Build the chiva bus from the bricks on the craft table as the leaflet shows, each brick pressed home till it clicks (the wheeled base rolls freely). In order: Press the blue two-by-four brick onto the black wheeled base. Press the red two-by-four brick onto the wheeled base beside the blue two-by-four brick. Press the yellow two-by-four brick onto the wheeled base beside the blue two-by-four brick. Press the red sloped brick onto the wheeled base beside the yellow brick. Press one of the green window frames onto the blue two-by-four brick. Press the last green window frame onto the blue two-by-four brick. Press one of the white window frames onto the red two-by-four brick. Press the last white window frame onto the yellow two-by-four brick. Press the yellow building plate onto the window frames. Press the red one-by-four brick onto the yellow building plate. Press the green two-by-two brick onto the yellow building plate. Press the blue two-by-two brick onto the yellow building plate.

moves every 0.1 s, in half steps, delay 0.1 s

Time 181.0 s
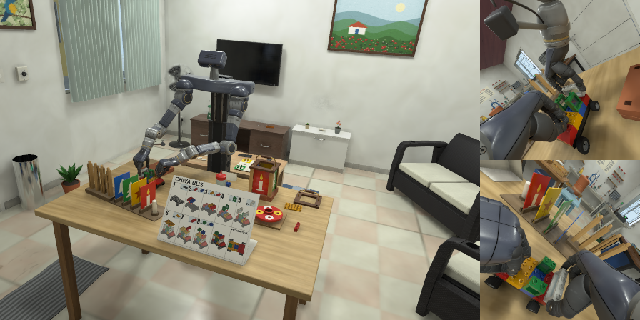C522 R374702704499600500462499407040t515507625i515580625m506545562r490543556l478542551e375668806 L399704701459590485585543530000t515458624i524450625m506450625r490459560l478459555e497678768

R501506502t501531495i504471493
R501510502t501534495i504468492
R501512502t501536494i504466491
R501516502
R501520502 L500500500
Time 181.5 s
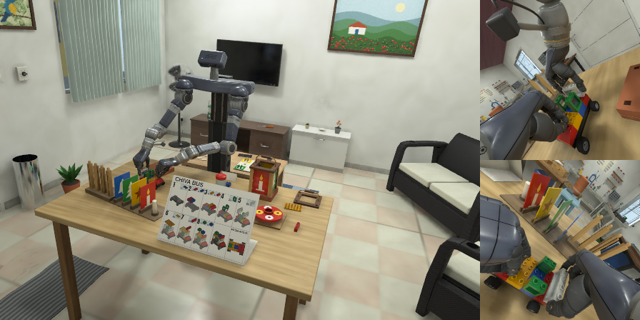C522 R374703704499600499462499407040t514507625i515579625m506545562r490543556l478542551e375668806 L399704701459590485585543530000t515458624i524450625m506450625r490459560l478459555e497678768

R501520502
hold
hold
hold
R501518504
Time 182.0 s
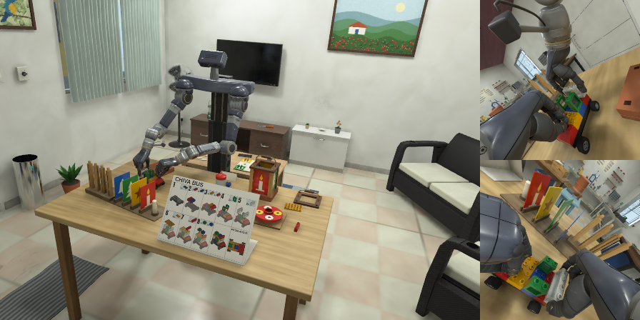C522 R374703704499600499462499407040t514507624i514579625m506545562r490543556l478542551e375668806 L399704701459590485585543530000t515458624i524450625m506450625r490459560l478459555e497678768

Rt503540492i505463489
R501522504t503543490i505460487
R501524504
R501528504t504543490
R501530504 Lt501495498i499503499m500503499r500500501
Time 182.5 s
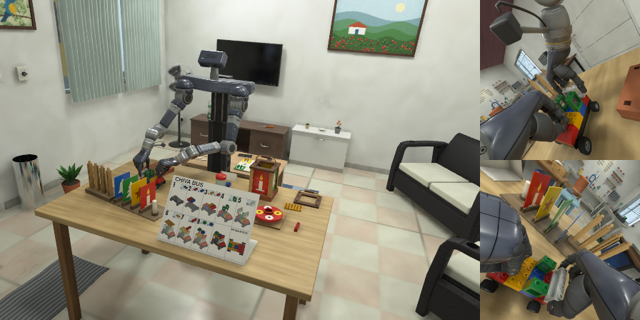C522 R374704704499600499462498407039t513508624i520579626m506545562r490543556l478542551e375668806 L399704701459590485585544530000t515458624i524450625m506450625r490459560l478459555e497678768

Lt501487495i498507497m500507497r500499500
R501530504504498499500 Lt502482492i497510496m499509495r500499498l500500498
hold
Lt501486494m499508496r500499497l500499498
Lt501492497i498505498m501505498
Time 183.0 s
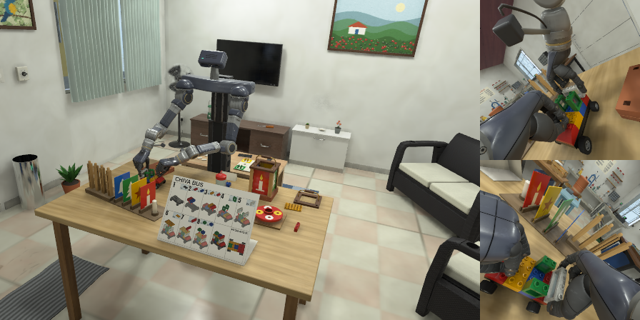C522 R373704704499600499462498407039t513507624i521579625m506545562r490543556l478542551e376668806 L399704701459590485585543530000t515456623i524451625m505452624r490458559l478459553e497678767

R503526505t504533495i499468492 Lt501496499i498503499m501503500r499500500l501500500
R503514505t501511500i498489499 Lr500501502l501501501
R503504505t500499500i500501500e494496500 Lr500501503l501501502
R503502505t500498500i501502500 Li499503498m500502498
Rt500497500i501503500 Ll500500502
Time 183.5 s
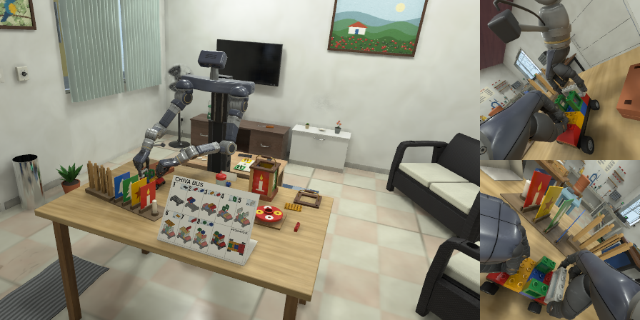C522 R374704704499600500463500407042t513505624i520580626m506545562r490543556l478542551e375668805 L399705700459590485585543530000t515458624i523450626m506452625r490458560l479460554e497678767

Rt500497500i501503500 Lt501491497i499506498m500505498l500500501
Rt501492500i498513500m500499505r500498504l501498503 L503492505t500492497i499504498m499503498
R501494502t502494500i496514500m500499506r500499503l500499503 L505474503t500492497i499505498l500500499
R502490501t502497500i495509500m500501507r500498507l500499504 L510456503t500496499i499502499m499501499r500500499
R502470501m500500506r500499504l500499502 L511446505t500498499m500500499
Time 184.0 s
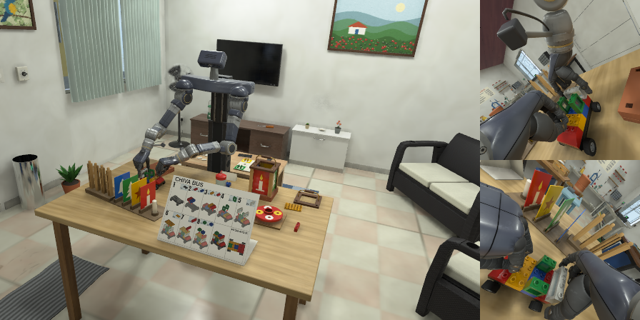C522 R374703705499600500463500407056t514498624i519595626m506544567r490542559l478541554e375668806 L399701701459590485585543530000t515457624i524450625m506451625r490458561l478460555e497678768

R502452501t501501500i498498500m500500505r500500504l501498504 L511448507
R501444502m500499504r500500502 L507468504i499502499m500501500
R501446502i499499500r500500502l501499504 Lm500501500r500500501
R502468501r500500502l500500502
Rr500500502
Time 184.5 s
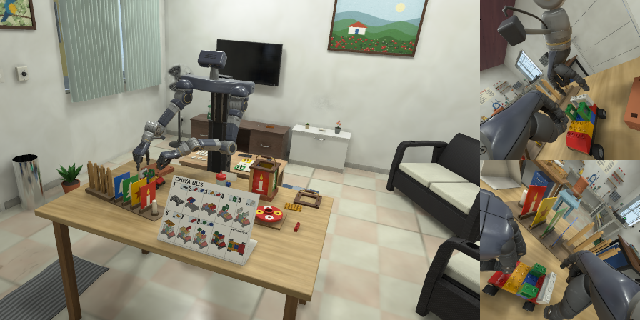C522 R374691705499600500463500407055t515499624i516594626m506544574r490541564l479539559e373665804 L401693701459590485585543530000t515458624i524449625m506450625r490458560l478460554e498678767

Rr500499501
Rr500499501 L501498502
hold
R501498502
R499496512495500503500 L514492504500498500500t500498499
R495492528486498505500 L535480509501494498500
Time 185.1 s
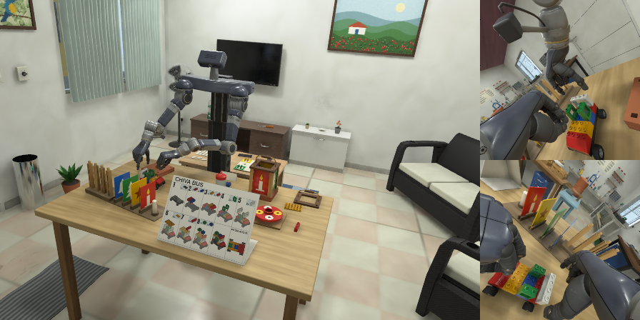C522 R374691705499600500463499407055t515499624i515594626m506544574r490540566l478539559e372664803 L401692702459590485585543530000t515458624i524449625m506450625r490458561l478460554e498678767

R491484549479496509500 L560468514499490496500
R487478571472494513500e516552595 L580456519495488495500
R483472587469492515500 L589452521495488495500
R481470596473492516500 L592452520495486495500
R478468600479492515500 L592452518495486495500
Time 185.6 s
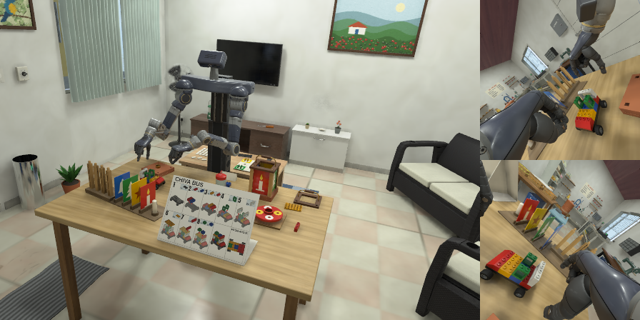C522 R369685721489596476469474409055t515499624i515594626m506544574r490540566l478539559e377677824 L420682705464591479583541538000t515458623i524449625m506450625r490458561l478460554e504682775

R476468599486492513500 L590452518497486495500
R476466597495492511500 L590452518497486495500
R476468597504492509500 L592452518495486495500
R476468597508492508500 L592452518495486495500
R476468597508492508500 L590452520497486495500
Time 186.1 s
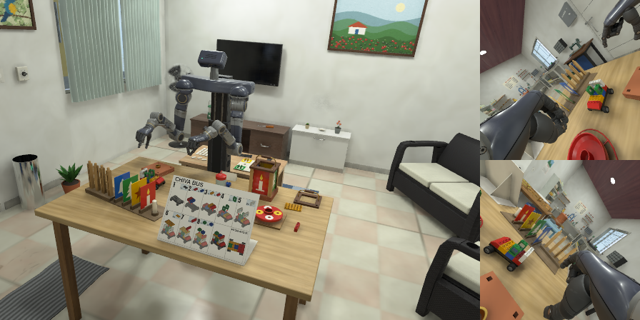C522 R363676748480592468479464409055t515499624i515594626m506544574r490540566l478539559e400686843 L445669709472591470579540547000t515458623i524449625m506450625r490458561l478460554e509685783

R476468599506492508500 L590452520499486496500
R476470599504492507500 L592452520499486496500
R476470599500492508500 L592450520497488495500
R475468601497490510500 L590450518497488495500
R480472592496492509500e504502491 L590452518497486495500
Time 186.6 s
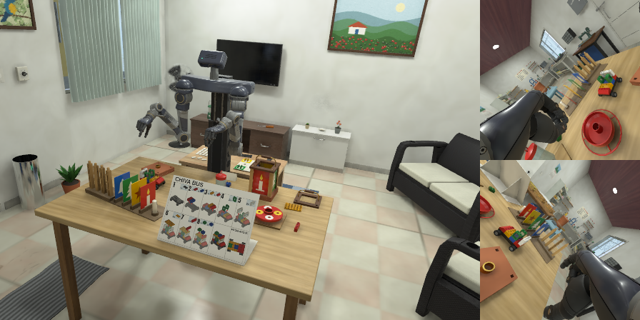C522 R356666775474591467488463408055t515499624i515594626m506544574r490540566l478539559e410687844 L471655714479591464573539556000t515458623i524449625m506450625r490458561l478460554e511685782

R482478576496494507500e497502487 L590452520497486495500
R488484553497494505500 L590450520497486495500
R494490531 L590450518497486495500e539472440
R498496516500498500500 L592452518497488495500e562468444
L592450518497488497500e582464455
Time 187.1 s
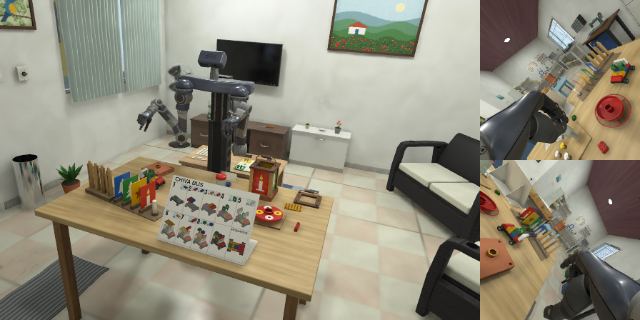C522 R352661790470588463494459409055t515499624i515594626m506544574r490540566l478539559e410687842 L496642718488590459566538564000t515458623i524449625m506450625r490458561l478460554e517681770

R501500502 L592450518497486497500e602460475
L592452520495486497500e611458494
L584456520494488498500e599464509
L566464515496492499500e579468521
L547474510498494499500e556476523
